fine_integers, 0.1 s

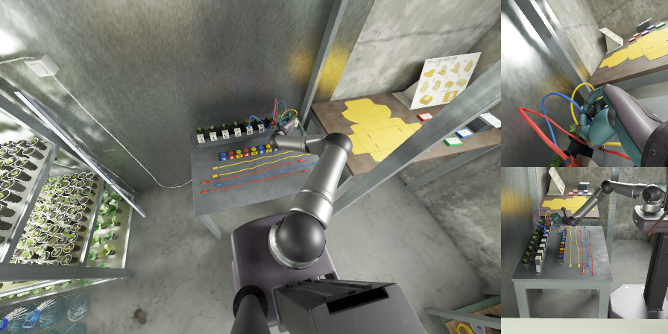R 759 -240 120, 95 -4 -32, 0 -99 13, 0, tips 21 37 105, 21 53 107, 7 43 66, -9 40 58, -21 40 53. Base. Head -12 58. Camera 8 138 856, 52 -11 -85, -21 -98 0
75885,-24002,11992,24644,1154,17665,0,2066,3698,10534,2064,5331,10724,652,4331,6569,-943,4030,5842,-2110,3965,5291,0,0,0,-2166,10129

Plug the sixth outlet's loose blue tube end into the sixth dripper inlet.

75710,-23766,10502,24761,1162,17601,0,1835,4392,10132,2050,4533,10256,651,4431,6311,-1043,4129,5688,-2095,4021,5187,-5,7,0,-2165,10126
